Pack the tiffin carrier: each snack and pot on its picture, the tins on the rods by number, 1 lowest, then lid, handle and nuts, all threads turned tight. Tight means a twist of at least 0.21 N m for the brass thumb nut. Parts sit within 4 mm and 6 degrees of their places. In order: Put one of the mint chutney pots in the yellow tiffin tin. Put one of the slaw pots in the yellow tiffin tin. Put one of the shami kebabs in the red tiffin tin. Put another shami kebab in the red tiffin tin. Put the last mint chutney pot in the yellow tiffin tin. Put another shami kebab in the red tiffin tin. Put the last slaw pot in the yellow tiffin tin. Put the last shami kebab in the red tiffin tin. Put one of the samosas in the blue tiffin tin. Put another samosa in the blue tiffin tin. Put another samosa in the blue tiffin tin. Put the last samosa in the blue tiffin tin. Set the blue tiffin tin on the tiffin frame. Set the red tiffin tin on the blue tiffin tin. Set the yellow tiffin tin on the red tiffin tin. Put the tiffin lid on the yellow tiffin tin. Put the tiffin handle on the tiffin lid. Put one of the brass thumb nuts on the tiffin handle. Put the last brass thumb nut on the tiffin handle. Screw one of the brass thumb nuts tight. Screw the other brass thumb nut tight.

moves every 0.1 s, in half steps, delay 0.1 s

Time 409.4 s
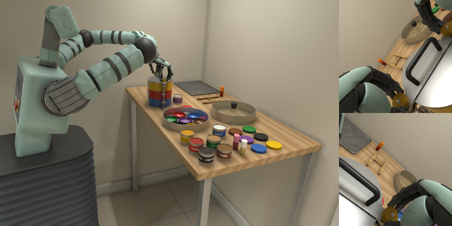C523 R495586565502600500599498514019t509524604i520555605m505556604e476539486 L483586602501600499400501492018t511475604i521445605m505444605e385544607

hold
R498496496500482500500t507520493i499490497m500491496 Lt502482494i498509497m500510496
R498496496500464500500t499500500i500499500m500499500 Lt499500500i500500501m500501500
R499496497500474500500t499499500i500501500m500501500 Lt500501500i500499500m500499500
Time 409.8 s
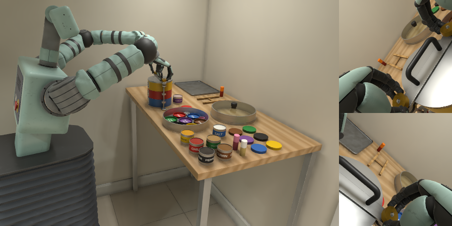C523 R495586565502600500599498516019t510524604i520555605m505556604e478539484 L483586602501600499400501492019t512476604i521445605m505444605e385544607

R499496497t499499500i499501500m500502500 L498496496t500501500i500499500m500499500
Rt499499500i499502500m500502500 Lt500501499i500498499m500498499
Rt499498500i500503500m500503500 Lt500502500i500498500m500498500
Rt501493500i500507500m500507500 Lt500507500i500493500m500494500
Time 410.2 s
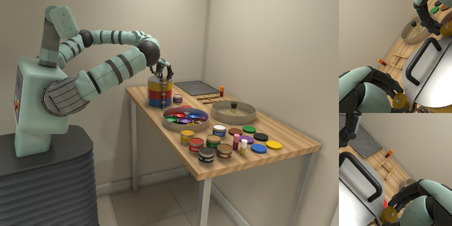C523 R495586565502600500595498531024t510521604i520557605m505558605e480541482 L482586602501600499400501492024t512478604i521442605m505441606e385544607

Rt502494500i500506500 Lt501506500i499493500m500494500
Rt502497500i500503500m500503500 L499496497i499496500m500497500
Rt502500500m500499500 Li499501500m500501500
Rt501504500i500497500 L499496497500498500500t501496500m500503499
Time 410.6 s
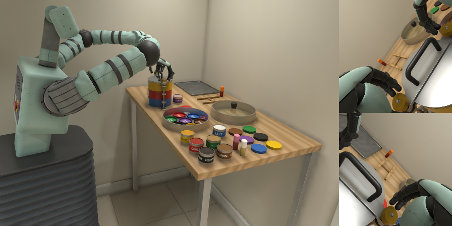C523 R495586565502600500595498531036t511515604i520564606m505564605e480541482 L482586602501600499400501492036t512484604i520436605m505435606e385544607

Rt501509501i500491500m500493501 L501496498500494500500t500490500i500508500m500508499
R500498496t501511501i500488500m500489501 L501496498500492500500t500489500i500512500m500512500
Rt500504500i500494500m500489500 L501496498500494500500t500497500i500502500m500502500
Rt500500499i500499499m500494499 Lt502486496i499505498m500505498
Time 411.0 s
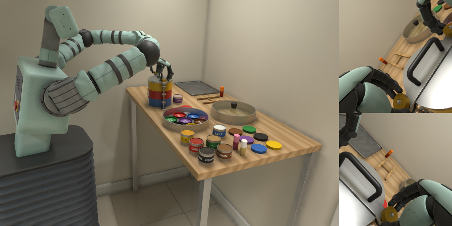C523 R495586565502600500595498531023t513521605i520557606m505558606e480541482 L483586602501600499401501488023t512478604i520443605m505442605e385544606

Rt501517495i499491497m500494497 L499498497t504471488i498511496m500511494
Rt503531488i498485495m499488494 Lt505464482i498516494m500515493
Rt504536484i498482494m499485492 Lt504466483
Rt503530488i498485495m500487494 Lt505464482i498519494m499518493
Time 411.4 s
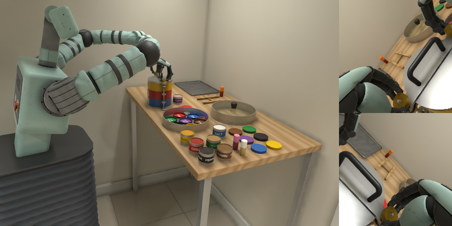C523 R495586565502600500595498531020t513523605i520555605m505556606e480541482 L483586603501600499401501487020t513476604i520444605m505444604e385544606

Rt503529488i497485495 L500496496500508500500t505465482
L500496496500518500500
Rt503529488 L499496497500522500500i496517494
Rt503528489m499488495 L500498496500522500500
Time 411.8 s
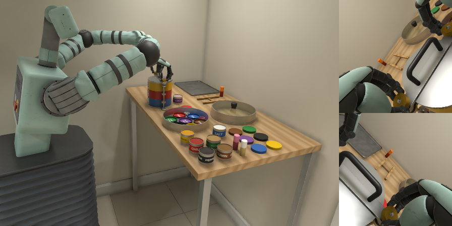C523 R495586565502600500595498531019t513523605i520555605m506555605e480541482 L483586603501600499400501494018t513476604i522445605m504444605e385545607

L500498496502522501500
L500498496502522501500
L500498496500522500500
Rt503527489i498486495m500489495 L499496494500524500500
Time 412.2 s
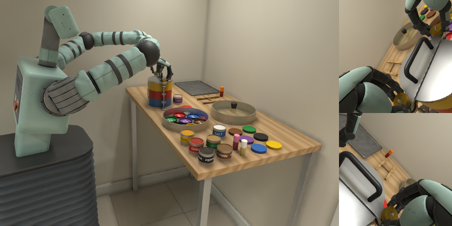C523 R495586565502600500595498531019t513523605i520555605m505555605e480541482 L483586603501600499401501510018t516476604i520444605m504445605e386548607

L500496493500524500500t499465481i497519492m501515492
Rt503530488i498485495m500487495 L500498493500522500500
Rt504533485i497483494m500486493 L500496493500522500500
Rt504536482i497482493m500484492 L499496490500522500500t495465482m501514493
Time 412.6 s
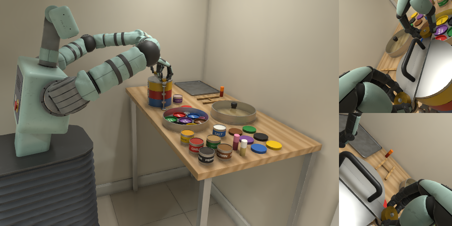C523 R495586565502600500595498531019t513523605i521554605m505555605e480541482 L483586603501600499404501527018t519475604i519443605m504446604e388551608

L499496490500514500500
Rt504535483m499485493
Lt493466482
Rt504533485i496483494
Rt504532486i496484494m500486494
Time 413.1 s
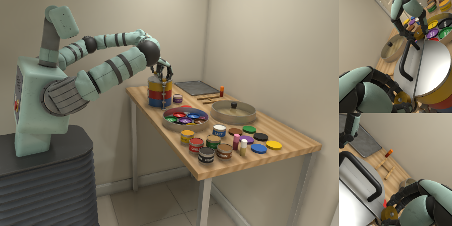C523 R495586565502600500595498531018t513524605i522554605m505555605e480541482 L483586603501600499407501536018t519475604i519443605m503446604e389552608

Rt504531486m500487494 Lt492466482
Rt504530487i496485494
Rt504529488i497485495
Rm500488495 L500496496500500500500t492465482
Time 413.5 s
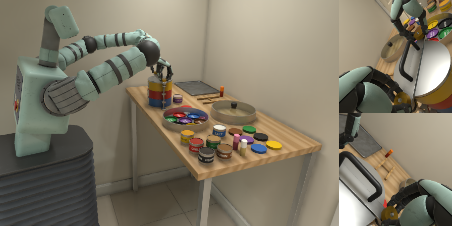C523 R495586565502600500595498531019t513523605i521554605m505555605e480541482 L483586603501600499407501536018t518475604i519443605m503446604e389552608

hold
L499496494
Lt492465482m501515493
L499496497500500500500
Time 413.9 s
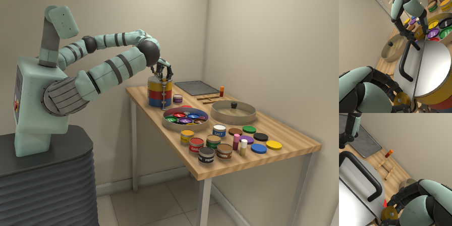C523 R495586565502600500595498531019t513523605i521555606m505555605e480541482 L483586603502600500406502535018t516475604i519443605m503445605e389552608

hold
hold
hold
Rt503528489 L499498497500500500500t496466483i498518493m501516492
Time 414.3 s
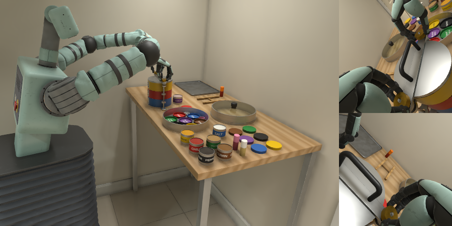C523 R495586565502600500595498531019t513523605i521555606m505555605e480541482 L483586603502600500406502534019t513476604i519443605m503445605e389552608

Rt501514496i498493498m500494498 L499498494499482502500t496483494i500509498m501508497
Rt500499500i500501500m500500501 L500498493499466502500t501500500i500499500m500501500
Rm500501500 L500498493499474502500t501501500m500499500
Rt500499500i500502500m500502500 Lt502501500i499498500m500499500
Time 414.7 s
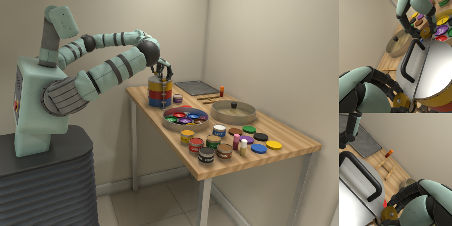C523 R495586565502600500595498531021t513522605i521555606m505556606e480541482 L483586603501600499402502521020t511477604i520443605m503444605e387550608

Rt500499500i500502500m500502499 L499496497t501501500i500497500m500498500
Rt500498500i500503500m500504500 Lt501502500i500496500m500497500
Rt500493499i500506500m500507500 Lt501507500i500494500m501493500
Ri499505500m500504500 Li500497500m502495500
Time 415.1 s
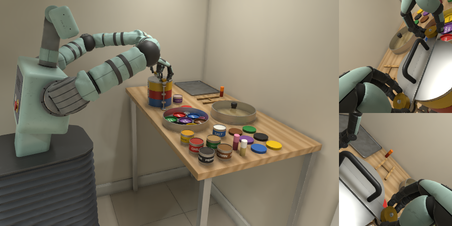C523 R495586565502600500595498531026t513519605i521558606m505558605e480541482 L483586603501600499401501517026t513479604i519440605m503442605e387550608

Rt500497500 Lt500504500m502498500
Lm501500500
Rt500502500
Lt500499500
R499498497500492500500 L498498496i501501500
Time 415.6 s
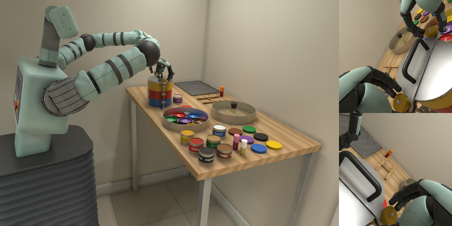C523 R495586565502600500595498531035t513515605i520563606m505562605e480541482 L483586603501600499401501517035t513485604i519437605m505437605e387550608

R499496497500476500500
R499496497500460500500
R500498496499446502500 L500498496502500501500
R498498496499438502500
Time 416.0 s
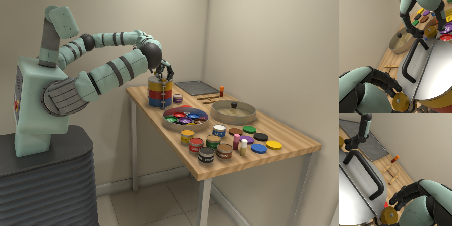C523 R495586565503600500588498547034t513516604i520563606m505562605e483543478 L483586603501600499401501517034t513484604i520437605m505437605e387550608

R499498497500434500500
R499496497500450500500
R499496497500476500500
hold
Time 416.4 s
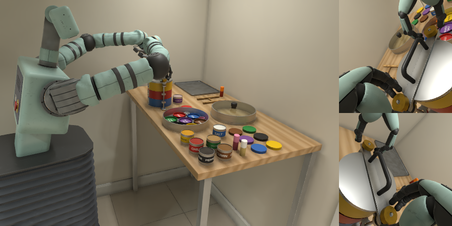C523 R495586565502600500560499580034t513516604i520563606m505562605e489550472 L483586602500600499401500517034t513484604i520438605m505437605e387550608

hold
R498498496
Rt499505500i500493500m500494500 L499496497t499495500i500506500m500506500
Rt499511500i500488500m500489500 Lt499489500i500511500m500511500
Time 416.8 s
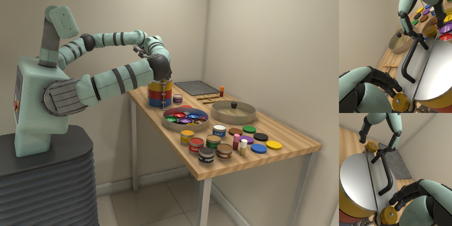C523 R495586565502600500557499582034t513516604i520563606m505562605e489551471 L483586603500600499401501517033t513484604i520438605m505438605e387550608

Rt500505499i500496499m500498499 L499494497t500495499i499502499m500502499
Rt501517495i499492497m500493497 Lt502484496i499507498m500507497
Rt503530488i498486494m500488494 L499496497t503471488i498512495m500513493
Rt504536482i497482493m499483492 Lt504468486i498515495m500516493
Rt504535483m499485493 Lt503474489i498512496m500512495
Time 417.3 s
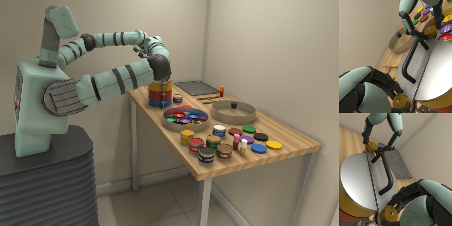C523 R495586564502600500557499582020t513522604i520556605m505555604e490551471 L483586603500600499401500517020t513477604i520445605m505444604e387550608

Rt504536482i497481493m500484493 Lt503471487i498513496m499514494
R499496497500504500500 Lt504468485i498515495m499516494
R499496497502514501500 Lt504466483i497516494m499516493
R498496499502520501500
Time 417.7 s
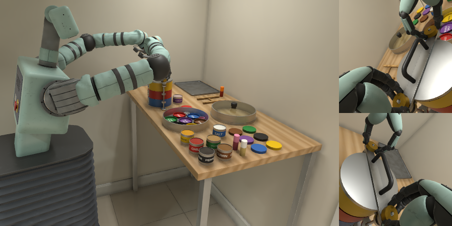C523 R495586564502600500558499581019t513524604i520556605m505555604e489551471 L483586603500600499401500517019t513476604i520445604m505444604e387550608

R498496499500522500500
R499496497500522500500
R499496497501522498500
R501496498501522498500t507531486i497485494m498485493
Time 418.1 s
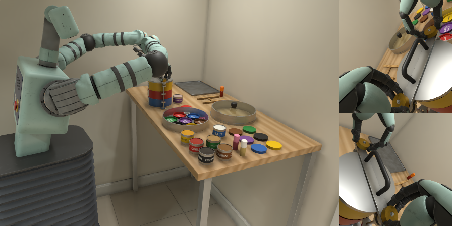C523 R495586565502600500571499571019t510524604i521555605m506556605e488548473 L483586603500600499401501517019t512476604i519445604m504444605e387550608

R502496497500522500500i497485495
R500496496500522500500t510534484i497484494m498483492
R500496496500522500500t511535482i497483493m499482491
R502496497500522500500t512535482
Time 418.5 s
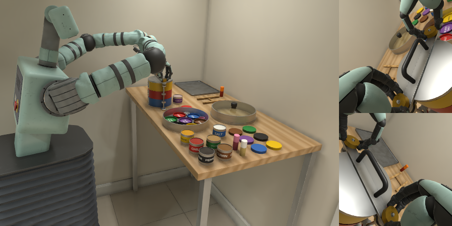C523 R495586565502600500580499560018t508524603i521554605m505556605e485545476 L483586603501600499401501517019t512476604i519445604m504444605e387550608

R502496497503522499500i496483493
R501496494501518498500
R501494494500510500500t515535482
hold
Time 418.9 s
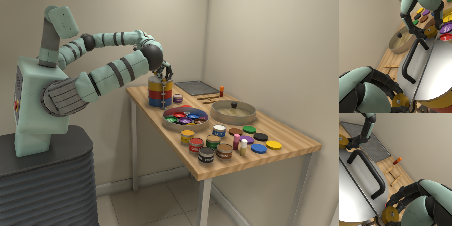C523 R495586565502600500589498545017t506525603i522553604m504555604e483543479 L483586603501600499401501517019t512476604i519445604m504444605e387550608

hold
hold
Rt516535482i495482493
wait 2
Rt516534482m501484492
R501496498t516533483m501485493 Lt502473488i499513496m500513495
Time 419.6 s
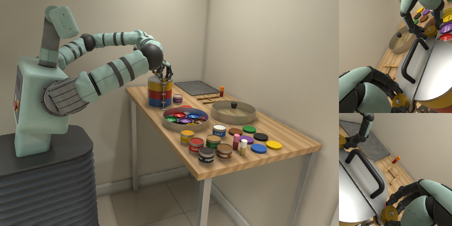C523 R495586564502600500590498544017t508525603i524554605m504554604e483543479 L483586603500600499401501517019t512476604i519445604m504444605e387550608

L499494494t501477491i499510497m501511496
Rt516532484
L500494496t503473488i499512496m500513494
Rt516531485m500486494 Lt504470486i499514495m500515493
Rt517531485 Lt504467483i498516494m500517492
R499496497500498500500t512524491i494485495m500489496 Lt503474489i498512496m500513494
R501496498500478500500t505509498i498495499m500496499 Lt501491497i499504499m499505498
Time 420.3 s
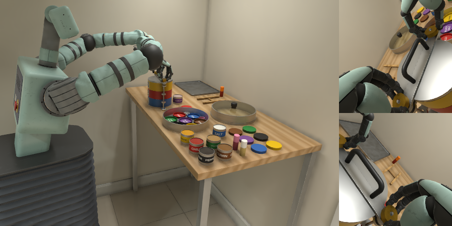C523 R495586564502600500589498545017t510524604i524554605m505554604e483543479 L483586603500600499401501516019t512476604i521445604m505443605e387550608

R501496498500462500500t499500500i500501500m500501500 Lt500501500i500499500m499500500
R499496497500472500500t499500500 Lt500501500i500498500m500499500
R499496497t499500499i501502499m500502499 Lt500501500i500497500m500498500
Rt500499499i500502500m500502500 Lt500501500i500497500m500497500
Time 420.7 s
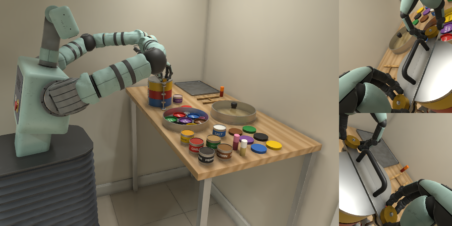C523 R495586565502600500579498561022t509521604i524555605m505556605e486546475 L483586602500600499401501517024t511479604i521444605m504442605e387549608

Rt500495499i500506500m500506500 Lt501505500i500495500m500494500
Rt502494500i498507501m500507501 Lt501506500m501495500
Rt503495500i497505500m500505500 Lt501504500m501498500
Rt503498501m500502500
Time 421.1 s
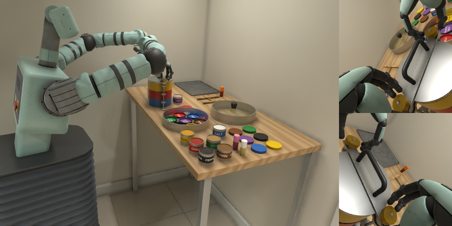C523 R495586565502600500579498561033t510516604i523561605m505562605e486546475 L483586602500600499401501517033t512483604i521439605m505437605e387549608

Rt502500501i498501500
Li499499500
hold
R498488496t500501500 L498486496
R498474496 L498470496500498500500
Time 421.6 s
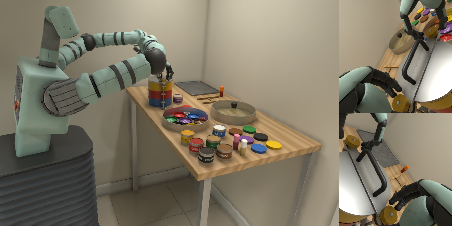C523 R495586565502600500579499561035t512515605i520563605m505563605e486546475 L483586602500600499401500517034t512484604i520438605m505437605e387549608

R493452489500502500500 L490448494500494500500
R484430476500504500500 L478426491500488500500
R471424463500510500500 L464418487500478500500
R462430448500514500500 L452428482502470501500
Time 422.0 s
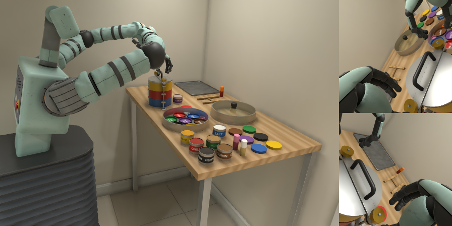C523 R493575561502600500581498559034t512516605i520563605m505563605e485541474 L480573602501600499400501509034t512484604i520437605m505437605e385545607

R454444438499518502500 L450448483502468501500e457458494
R453456435501520503500 L451462484500468500500
R460470444501516503500 L459476486500474500500
R470484458498512503500 L471486489501482503500
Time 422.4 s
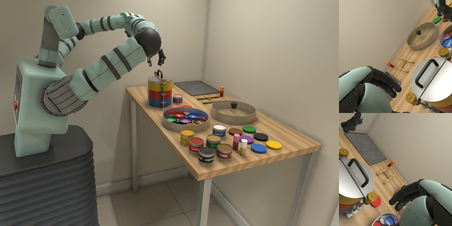C523 R483564549501600501588498548034t512516605i520563605m505563605e482529465 L469563598501600500401501485034t512484604i520437605m505437605e375535606

R483492475 L485492493501488503500
L495496497
R498496496500502500500 L497496498500500500500
hold
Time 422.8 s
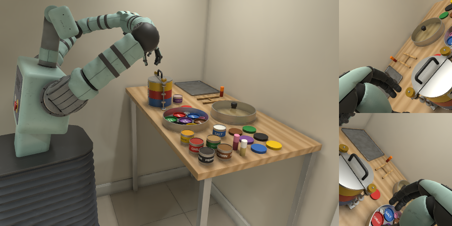C523 R480562544500600500590500544034t512516605i520563605m505563605e480525462 L467562597500600500402500478034t512484604i520437605m505437605e372533605

L498496496
hold
R499498497
hold
hold
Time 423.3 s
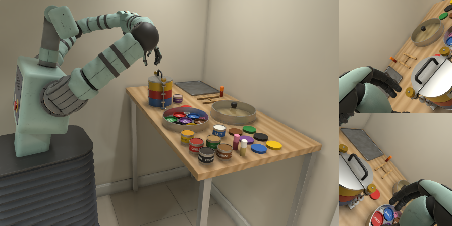C523 R480562544500600500590500544034t512516605i520563605m505563605e480524462 L466562597500600500402500478034t512484604i520437605m505437605e372533605

hold
hold
hold
hold
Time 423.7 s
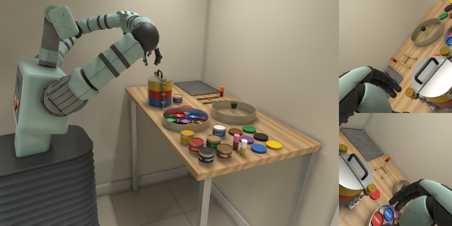C523 R480562545500600500590500544034t512516605i520563605m505563605e480524462 L466562597500600500402500478034t512484604i520437605m505437605e372533605

hold
hold
hold
hold
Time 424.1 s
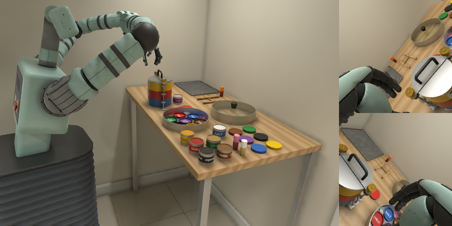C523 R480562544500600500590500544034t512516605i520563605m505563605e480524462 L466562597500600500402500478034t512484604i520437605m505437605e372533605

done
